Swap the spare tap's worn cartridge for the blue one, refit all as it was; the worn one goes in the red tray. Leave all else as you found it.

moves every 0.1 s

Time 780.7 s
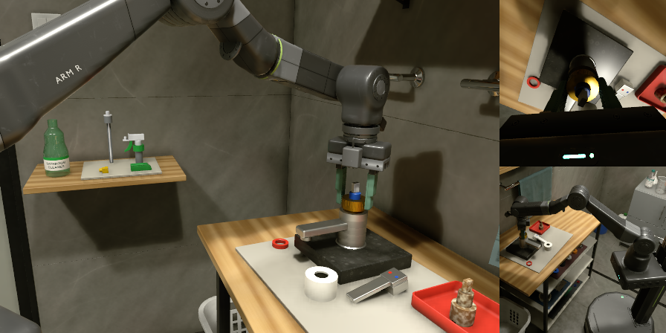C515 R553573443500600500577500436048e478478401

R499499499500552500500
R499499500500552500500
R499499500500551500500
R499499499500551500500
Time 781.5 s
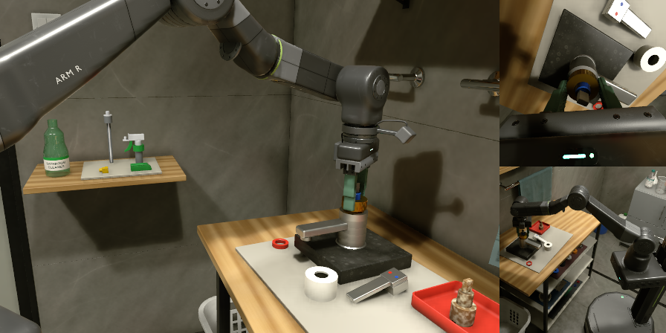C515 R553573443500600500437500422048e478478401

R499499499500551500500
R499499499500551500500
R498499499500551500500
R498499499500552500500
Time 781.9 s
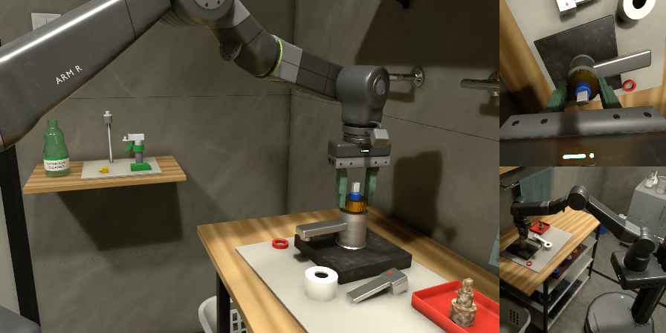C515 R553573443500600500401500489048e478478401

R498499499500552500500
R498499499500551500500
R498499499500547500500
R498499499500530500500
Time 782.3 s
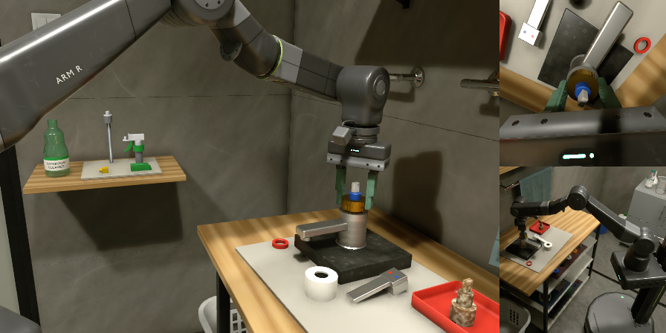C515 R553573443500600500418500557048e478478401

hold
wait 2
R498499499500500500511
hold
hold
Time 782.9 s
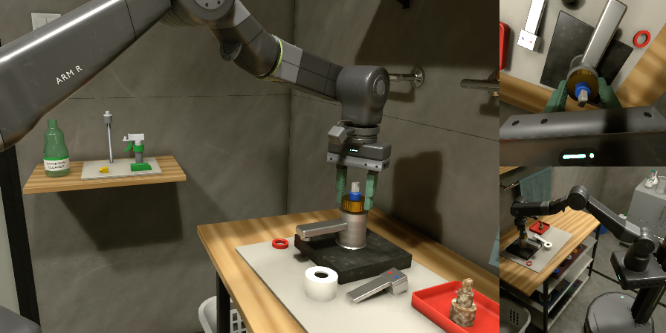C515 R553573443500600500420500561056e478478401

hold
R499499500500487500500
R499499500500465500500
R499499500500450500500
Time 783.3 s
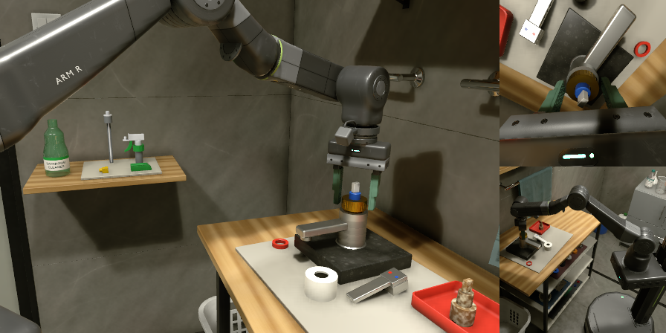C515 R553573443500600500408500539059e478479401

R499499499500446500500
R499499499500445500500
R499499500500445500500
R498499500500445500500
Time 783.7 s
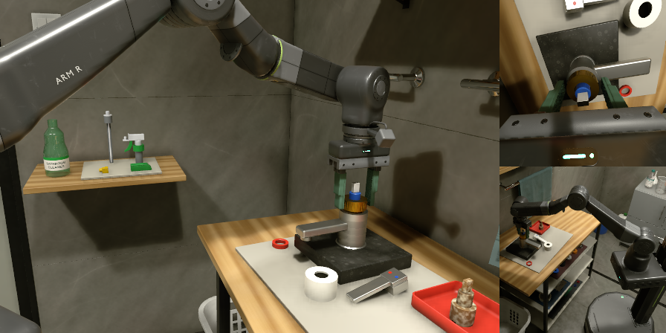C515 R553573443500600499409500458059e478479401

R498499500500445500500
R499499499500446500500
R499499499500446500500
R499499500500445500500
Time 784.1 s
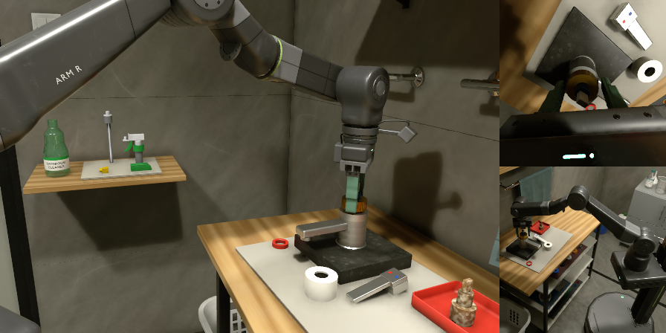C515 R553573443500600500469500405059e478478401

R499499500500445500500
R498499500500445500500
R498499499500445500500
R499498499500446500500
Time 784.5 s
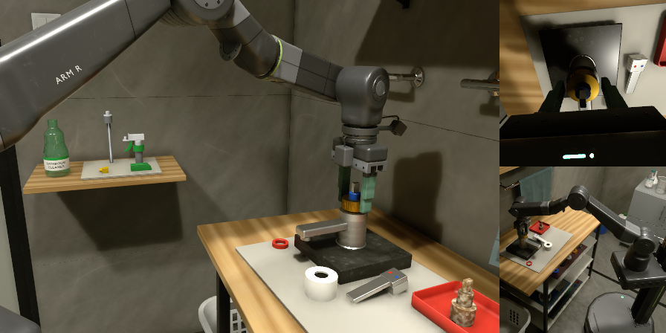C515 R552573443500600500550500414059e478478401

R499499500500446500500
R499499500500445500500
R499499500500445500500
R499499499500445500500
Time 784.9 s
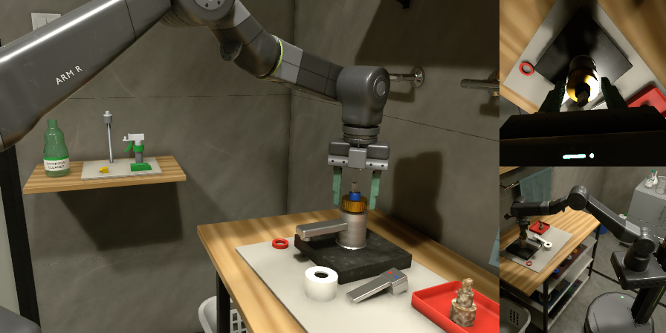C515 R553573443500600500598500479059e478479401

R498499499500445500500
R498499500500446499500
R499498500500446499500
R499498500500445500500
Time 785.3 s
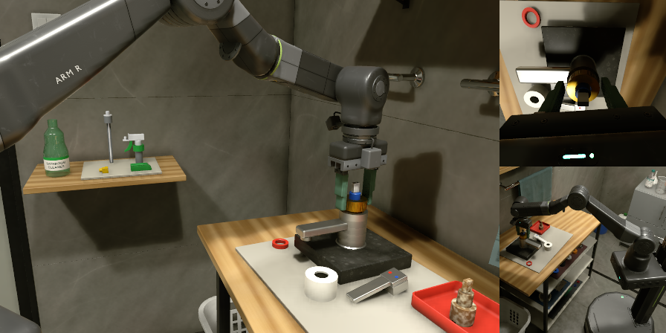C515 R553573443500600500581500558059e478478401

R499499499500445500500
R499500499500445500500
R499499499500445500500
R498499500500446500500
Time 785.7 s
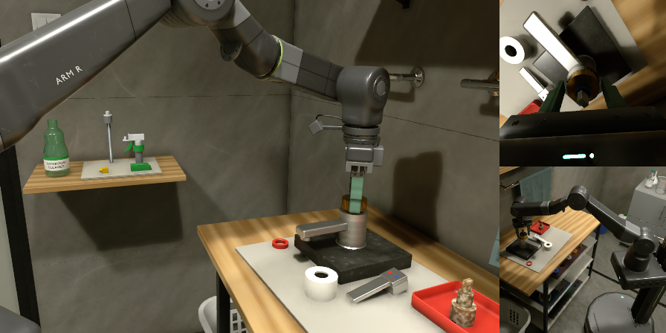C515 R553573443500600500511500599059e478479401

R498499500500446500500
R499498500500458500500
R499499499500480500500
R499499499
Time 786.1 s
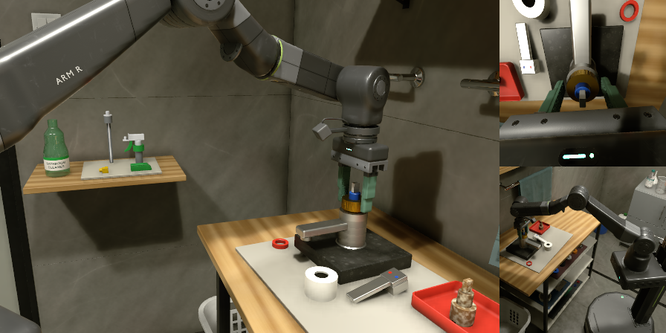C515 R553573443499600499454500589059e478479401

hold
R499499500500500500460
R499499500500500500460
R498499500501500499460
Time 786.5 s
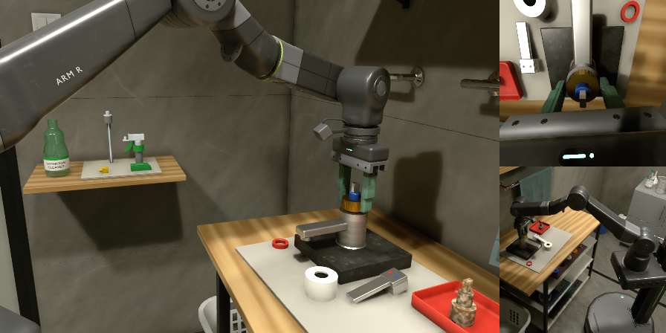C515 R553573443499600500454500589048e478479401

R498499500501500499460
R498499499500500500490
R498499499500500500490
R498499499500512500490
R498499499500535500500
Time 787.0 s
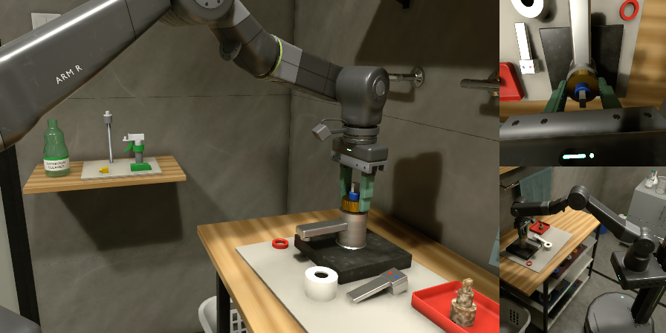C515 R553573443500600500460500592048e478478401

R498499499500550500500
R498499499500554501500
R498499499500555501500
R498499499500556500500
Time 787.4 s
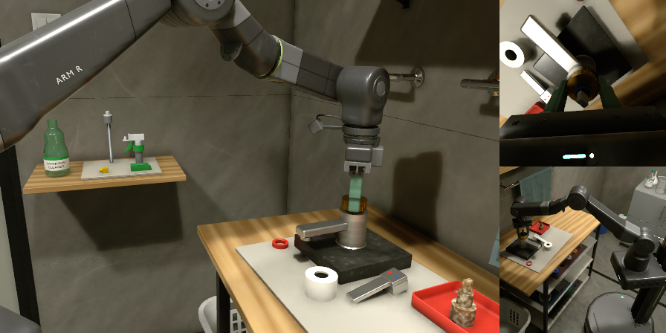C515 R553573443500600500537500593048e478479401

R498499499500555500500
R498499499500555500500
R498499499500555500500
R498499499500555500500
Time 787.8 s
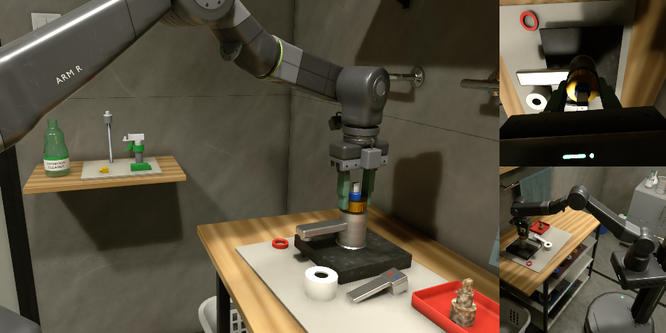C515 R553573443500600500590500544048e478478401

R498499499500555500500
R498499499500555500500
R498499499500555500500
R498499499500555500500
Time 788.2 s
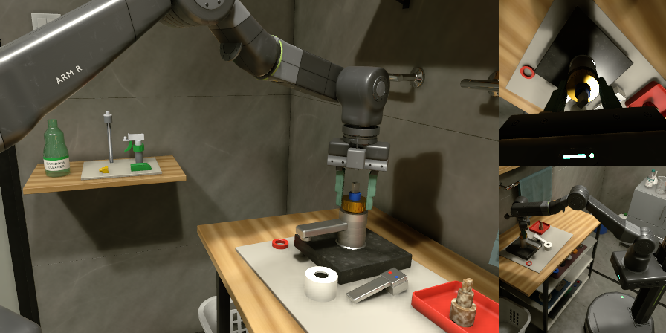C515 R553573443500600500589500454048e478478401

R499499499500554500500
R499499499500554500500
R498499499500555500500
R498499499500555500500
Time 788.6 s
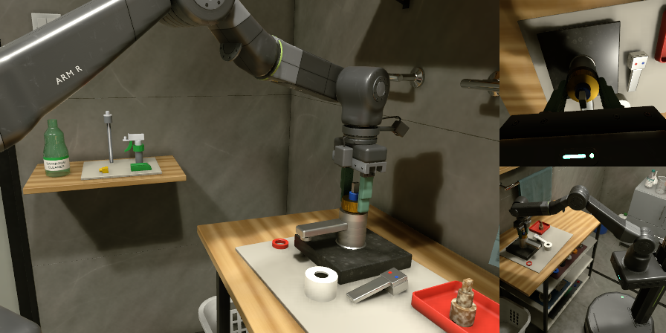C515 R553574443500600500526500403048e478478401

R498499499500555500500
R498499499500555500500
R498499499500555500500
R498499499500555500500
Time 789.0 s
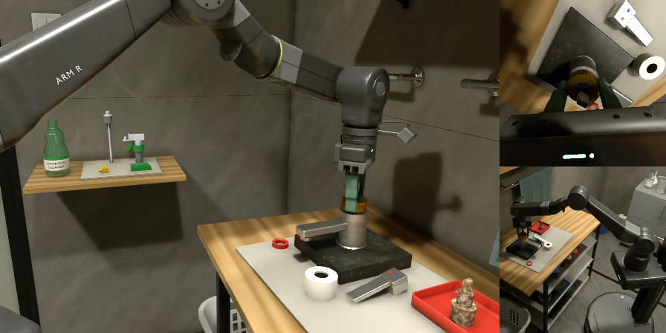C515 R553574443500600500446500416048e478478401

R498499499500554500500
R498499499500554500500
R498499499500555500500
R498499499500555500500
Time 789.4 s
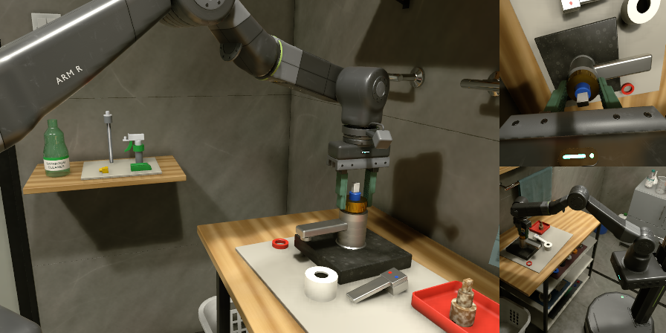C515 R553574443500600500404500473048e478479401

R498499499500555500500
R498499499500555500500
R498499499500542500500
R498499499500520500500
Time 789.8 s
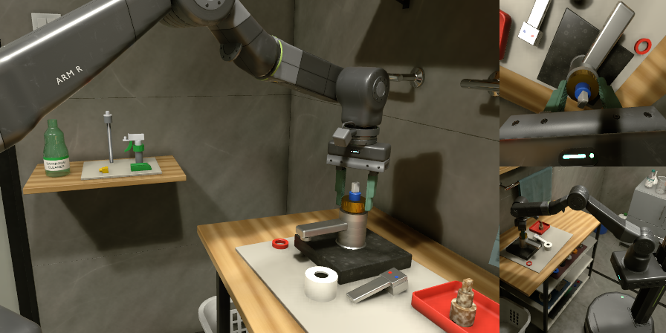C515 R553574443500600500417500556048e478479401

hold
hold
R499499500500500500500
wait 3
R499499499500500500510
hold
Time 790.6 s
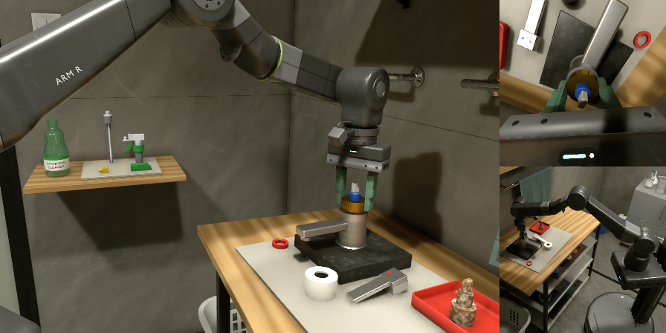C515 R553574443500600500420500560048e478479401

hold
hold
R498499500500498500500
R498499500500481500500
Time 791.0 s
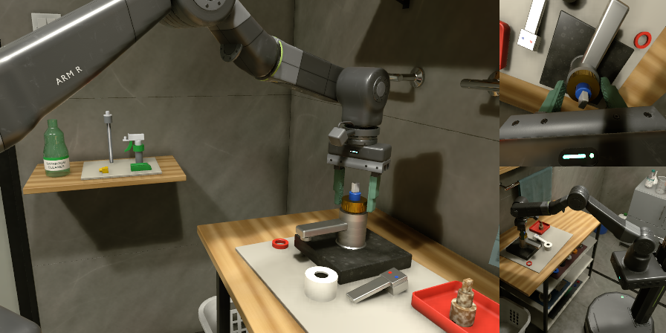C515 R553574443500600500419500559058e478479401

R498498500500459500500
R499498499500448500500
R499499499500446500500
R499499500500446500500
